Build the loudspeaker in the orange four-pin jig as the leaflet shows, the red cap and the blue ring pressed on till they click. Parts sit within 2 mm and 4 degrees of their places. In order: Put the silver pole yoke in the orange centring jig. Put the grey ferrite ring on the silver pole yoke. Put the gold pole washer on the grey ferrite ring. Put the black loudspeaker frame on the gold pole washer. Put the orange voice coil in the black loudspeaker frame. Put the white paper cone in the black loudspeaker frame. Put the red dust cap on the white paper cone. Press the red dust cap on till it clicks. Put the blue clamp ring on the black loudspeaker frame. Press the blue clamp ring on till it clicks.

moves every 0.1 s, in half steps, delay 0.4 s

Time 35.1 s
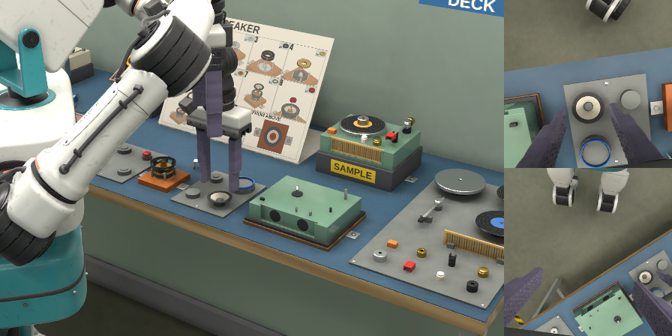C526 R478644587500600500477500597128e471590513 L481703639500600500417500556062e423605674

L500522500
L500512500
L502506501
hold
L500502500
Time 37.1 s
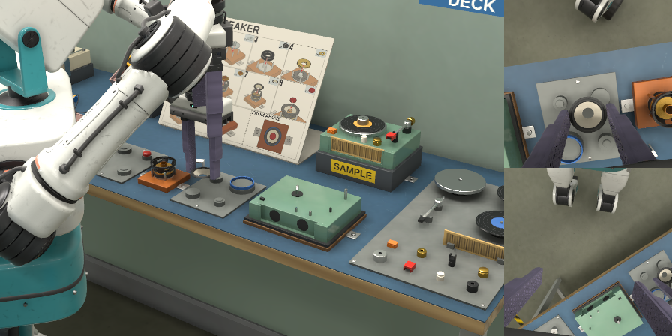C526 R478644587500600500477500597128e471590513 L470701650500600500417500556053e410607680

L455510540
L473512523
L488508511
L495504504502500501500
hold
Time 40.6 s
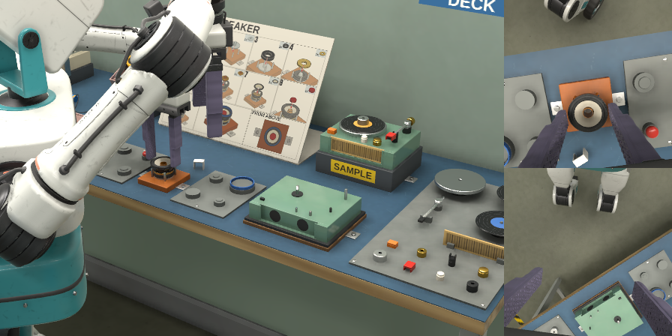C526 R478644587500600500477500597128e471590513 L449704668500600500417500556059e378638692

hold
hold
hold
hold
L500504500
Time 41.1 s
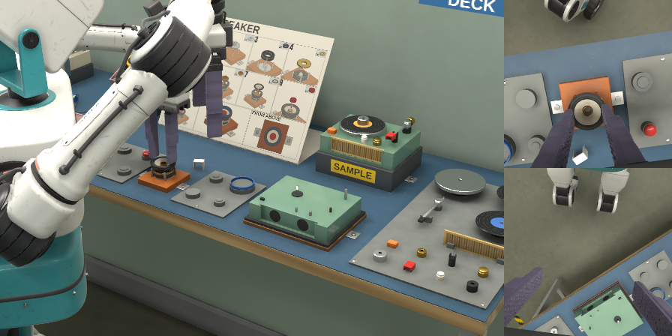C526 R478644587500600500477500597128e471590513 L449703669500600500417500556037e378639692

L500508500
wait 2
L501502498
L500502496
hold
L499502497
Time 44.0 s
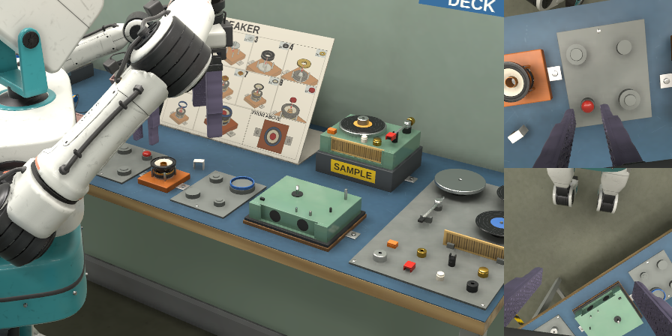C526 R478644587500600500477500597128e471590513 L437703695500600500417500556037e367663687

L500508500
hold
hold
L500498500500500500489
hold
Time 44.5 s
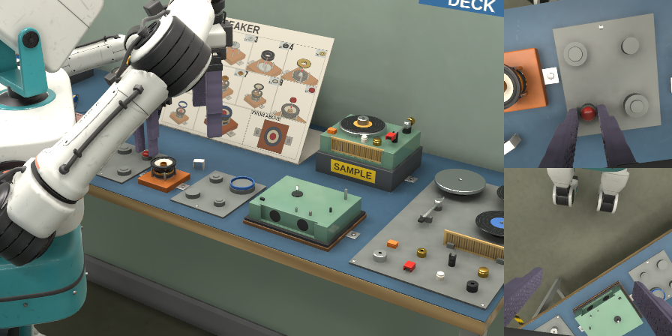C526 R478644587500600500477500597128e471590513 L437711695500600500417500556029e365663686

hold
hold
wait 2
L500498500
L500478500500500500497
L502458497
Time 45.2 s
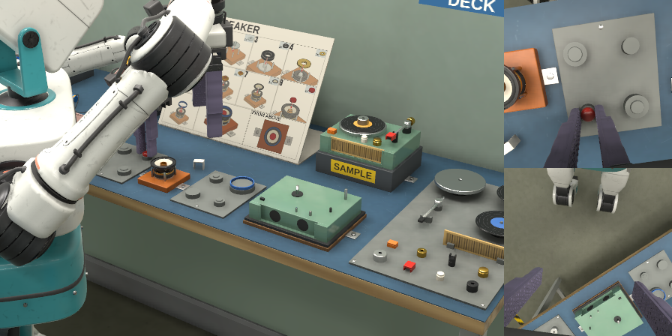C526 R478644587500600500477500597128e471590513 L437712695500600500417500556020e364663686

L512456474
L525464447
L536472426
L542482416
L538492420
L533502431
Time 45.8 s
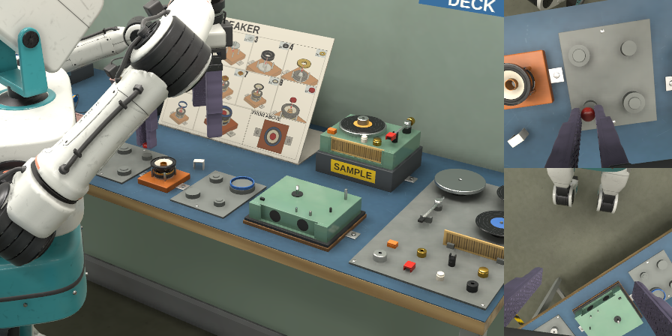C526 R478644587500600500477500597128e471590513 L438705692500600500417500556020e366661687

L522510450
L511514472
L505510489
hold
hold
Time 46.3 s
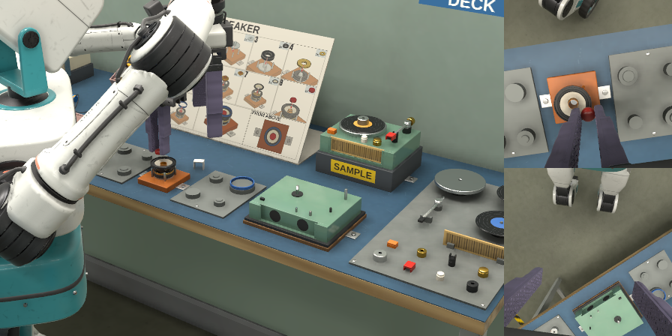C526 R478644587500600500477500597128e471590513 L447701672500600501417499556020e376644692

hold
L500502500
L503504499
L501506498
L500506500500500500504
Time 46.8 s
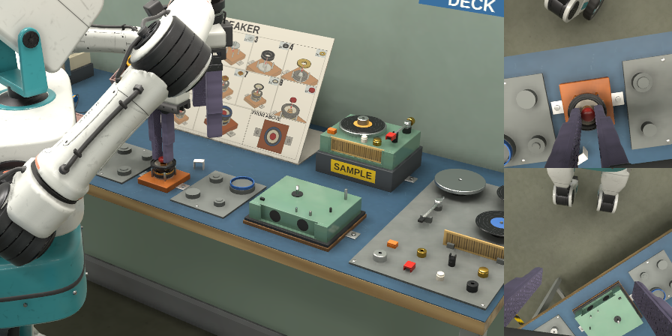C526 R478644587500600500477500597128e471590513 L449703668500600500417500556020e378641692

hold
L500502500
hold
hold
hold
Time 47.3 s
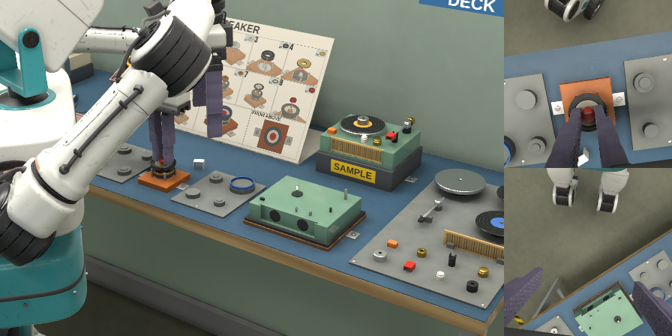C526 R478644587500600500477500597128e471590513 L449704668500600500417500556020e378641692

hold
hold
L500492500
L500486500500500500476
L500488500
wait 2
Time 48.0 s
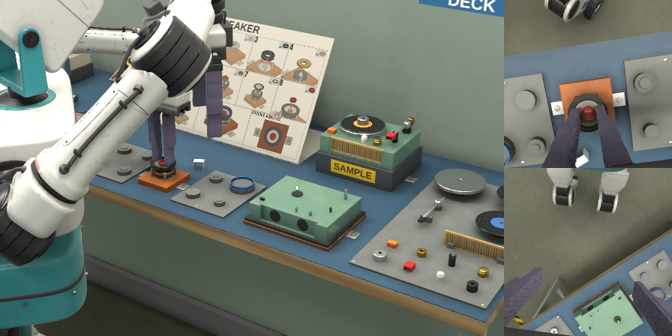C526 R478644587500600500477500597128e471590513 L449704668500600500417500556024e378641692

L500502500
L500506500
L500510500
L500510500
L500510500
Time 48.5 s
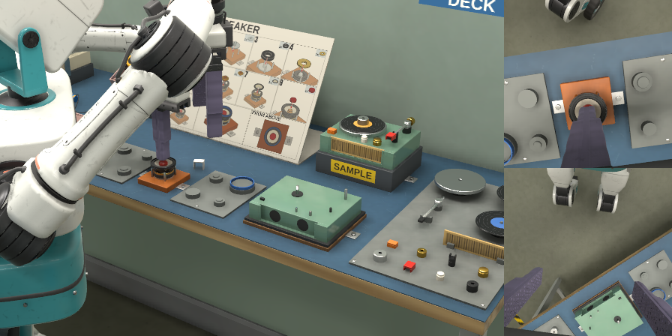C526 R478644587500600500477500597128e471590513 L449702668500600500417500556000e378641692

L500510500
L500514500
L500518500
L500522500
hold
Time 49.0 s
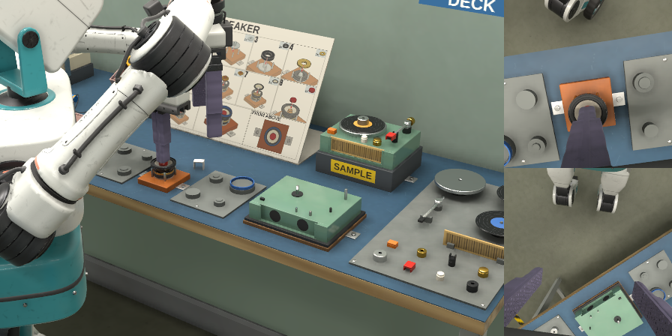C526 R478644587500600500477500597128e471590513 L449703668500600500417500556000e378641692

hold
hold
L497502501
L504484498
L534474491e535450501
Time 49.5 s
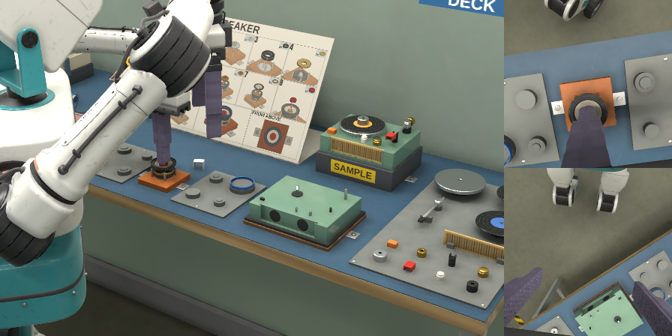C526 R478644586500600500477500597128e471590513 L449704668500600501417500556000e378641692

L566472483500500500540
L589486476500500500540
L603496476500500500540
L608502472500500500540
L607506471499500497540
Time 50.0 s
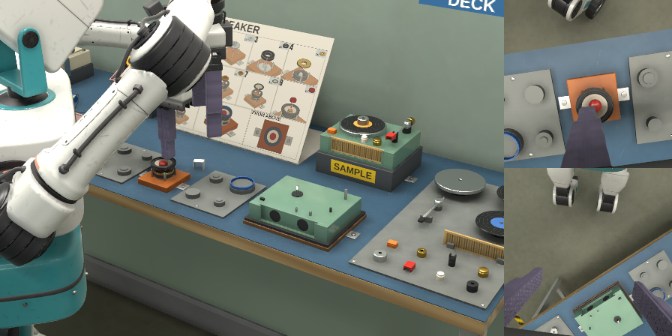C526 R478644587500600500477500597128e471590513 L454700667500600500417500556000e381636692

L598512473499500497540
L585516479499500497523
L559516486
L533514493
L514508497
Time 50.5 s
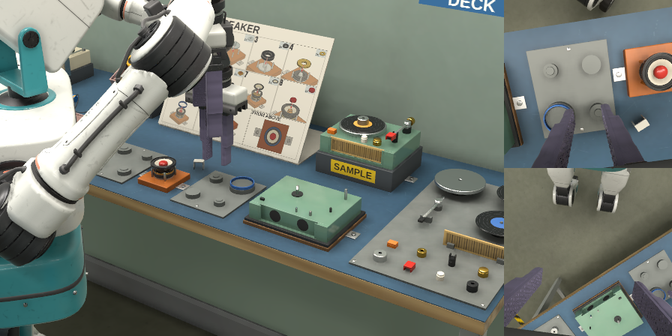C526 R478644587500600500477500597128e471590513 L482700660499600500417499556049e411614684

L504502500
hold
hold
hold
hold
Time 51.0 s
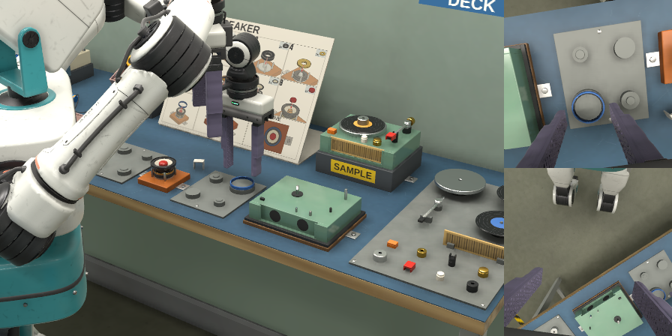C526 R478644587500600500477500597128e471590513 L493704657500600500417500556061e424614678

L500522500e504516505
L500542500
L499540502
L500524500
L498512499
L500506500
hold
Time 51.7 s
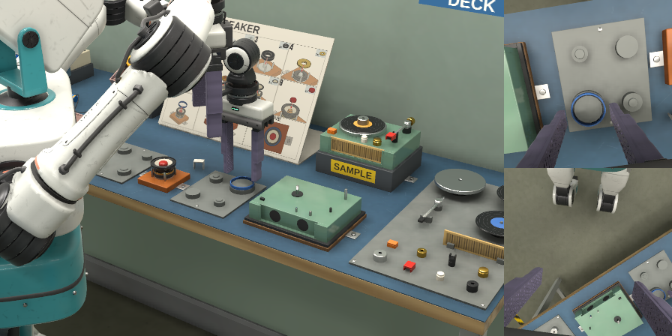C526 R478644587500600500477500597128e471590513 L493708657500600500417500556061e425616679

hold
L500500500500500500489
hold
hold
hold
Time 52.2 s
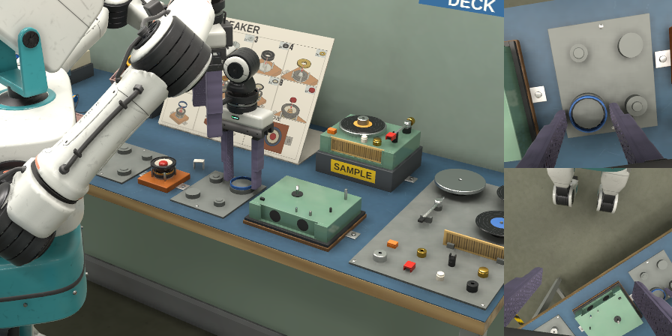C526 R478644587500600500477500597128e471590513 L493711657500600500417500556061e426618679

L500498500
L500478500
L494458501500500500497
L467456507
L434464517
L410474525
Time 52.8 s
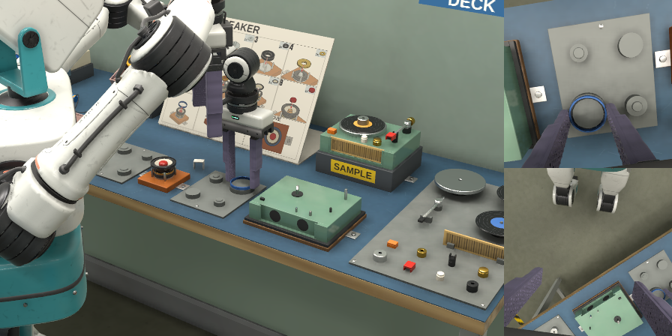C526 R478644587500600500477500597128e471590513 L493711657500600500417500556053e426618679

L399482528
L394490527
L394494527e388566533
L404498524
L415504521
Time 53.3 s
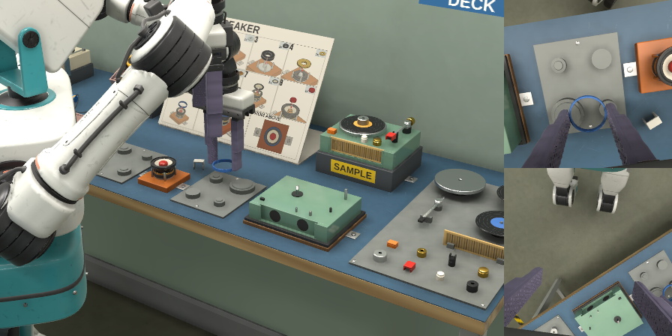C526 R478644587500600500477500597128e471590513 L480701660501600500417500556053e411615684

L440510516
L465512511
L484508506
hold
hold
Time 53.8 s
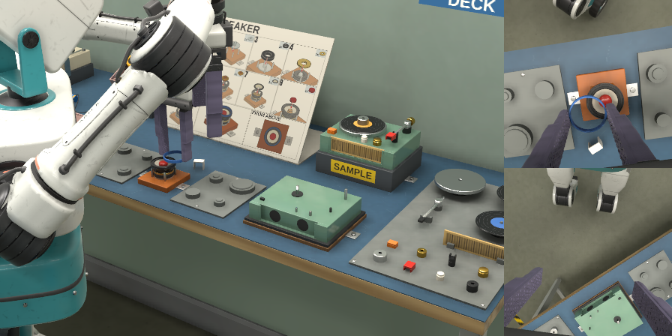C526 R478644587500600500477500597128e471590513 L454700667501600500417501556053e382634692

hold
L500502500
L500504500
L500506500
L500508500
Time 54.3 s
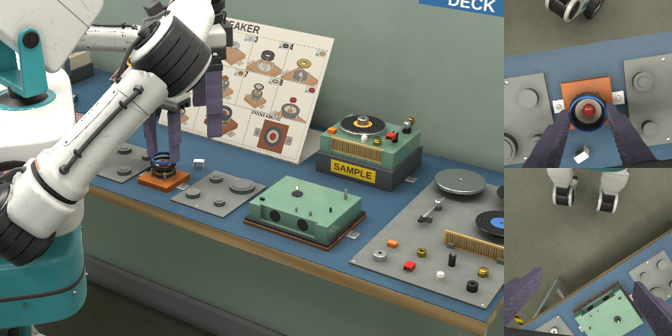C526 R478644587500600500477500597128e471590513 L449702668500600500417500556053e378640692

L500508500500500500505
hold
hold
hold
hold
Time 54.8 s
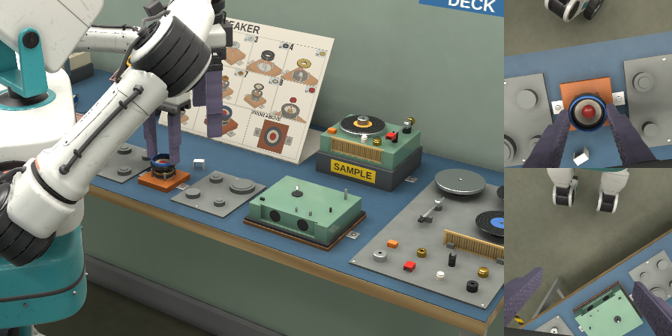C526 R478644587500600500477500597128e471590513 L449703668500600500417500556053e378640692

hold
hold
hold
L500490500
L500482500500500500483
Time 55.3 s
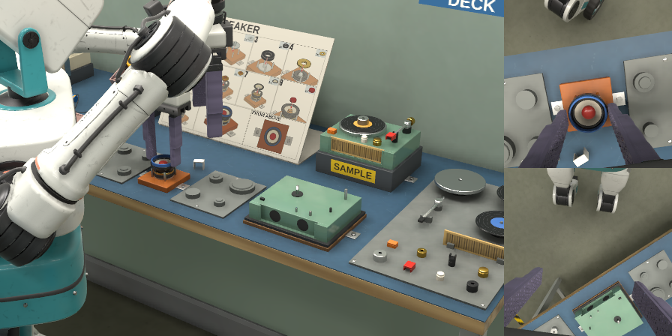C526 R478644587500600500477500597128e471590513 L449704668500600500417500556058e378640692

L500486500
hold
hold
hold
hold
hold
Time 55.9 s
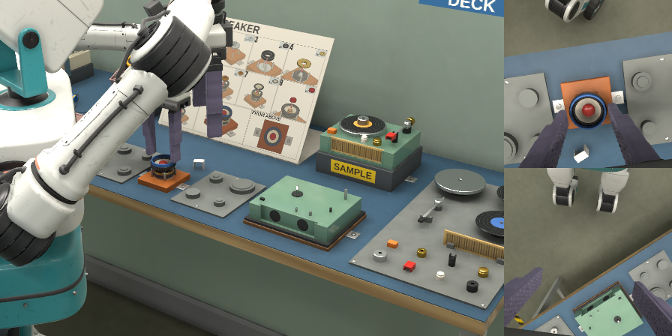C526 R478644587500600500477500597128e471590513 L449701668500600500417500556057e378640692

L500504500
L500508500
L498512499
L498512499
L500512500
L500516500
L500520500
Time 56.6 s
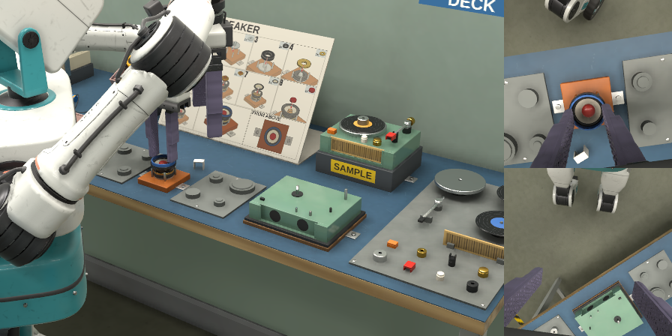C526 R478644587500600500477500597128e471590513 L449702668500600500417500556041e378640692

L500524500
hold
L500524500
hold
hold
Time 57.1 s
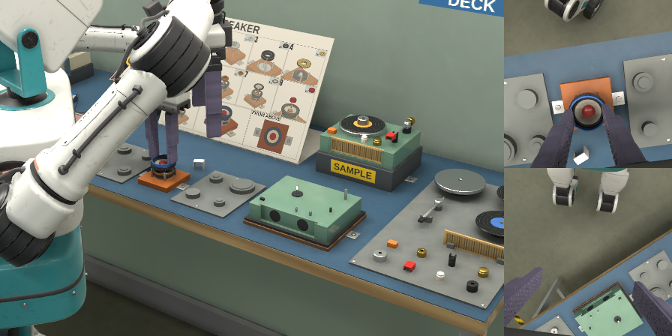C526 R478644586500600500477500597128e471590513 L449702668500600501417500556041e378640692

L500504500
L500482500497500501540
L498446496498500499540
L493416488501500498540
L487410480500500500540
L483416475500500500540
L484438478500500500540
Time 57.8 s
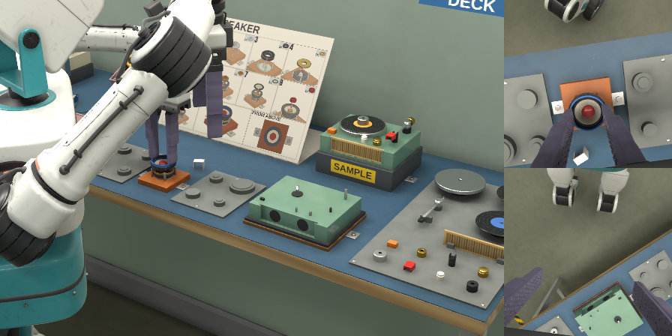C526 R478644587500600500477500597128e471590513 L449701668499600500417500556041e378640692

L488464482501500503540
L494486491
L498496496
L500500500498500499500
hold
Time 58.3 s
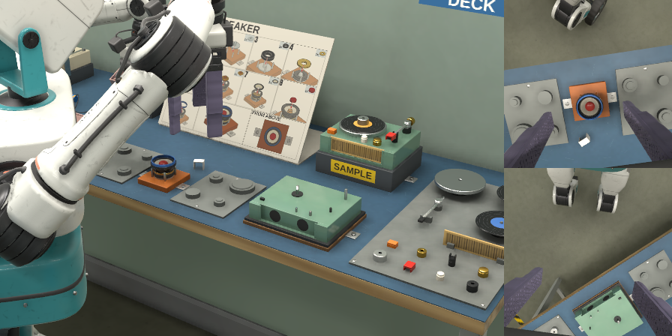C526 R478644587500600500477500597128e471590513 L446680663501600500417501556110e379634691

L500502500
hold
hold
hold
hold
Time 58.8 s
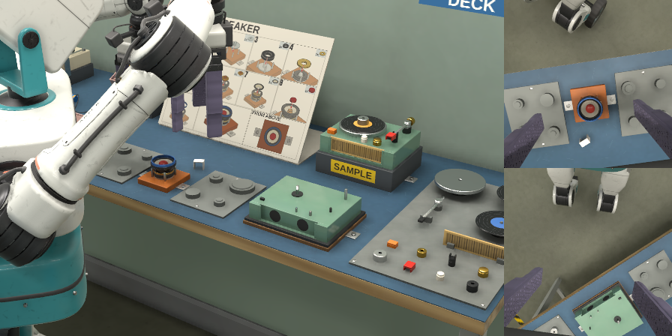C526 R478644587500600500477500597128e471590513 L445678662500600500417500556128e379633691

hold
hold
hold
hold
hold
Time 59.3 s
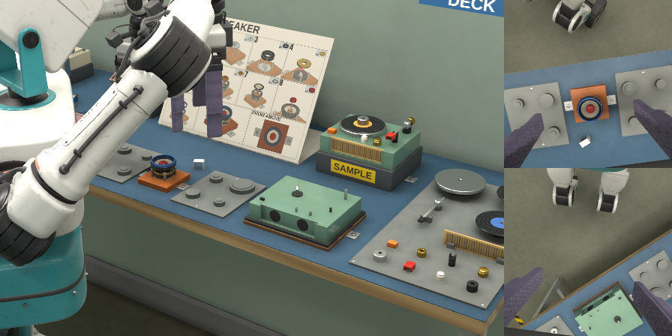C526 R478644587500600500477500597128e471590513 L445678662500600500417500556128e379633691

hold
hold
hold
hold
hold
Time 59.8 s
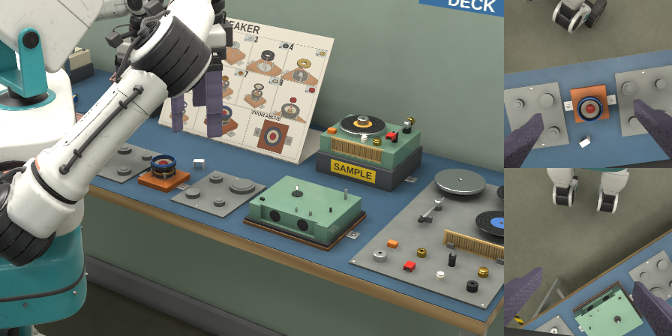C526 R478644587500600500477500597128e471590513 L445678662500600500417500556128e379633691

done
